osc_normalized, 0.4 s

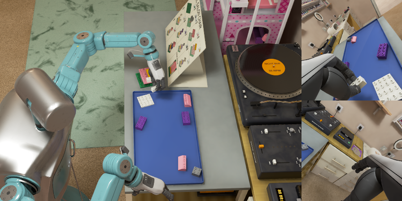R 533 -131 249, 0 0 -100, 100 0 0, 96, tips 15 -12 123, 21 106 124, 4 106 125. L 444 472 99, 2 -2 -100, -68 73 -2, 10, tips 15 -34 124, 19 -59 125, 4 -59 125. Base. Camera 614 -725 1500, -10 62 -78, 98 18 2

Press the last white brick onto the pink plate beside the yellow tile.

[0.000, 0.000, 0.000, 0.000, 0.000, 0.000, -1.00, 0.000, 0.000, 0.000, 0.000, 0.000, 0.000, 0.000, 0.000, 0.000, -0.222, 0.481, -0.012, 0.001, -0.003, -0.256, 1.00, 0.000, 0.000, 0.000, 0.000, 0.000, 0.000, 0.000, 0.000, 0.000, 0.000, 0.000, 0.000]
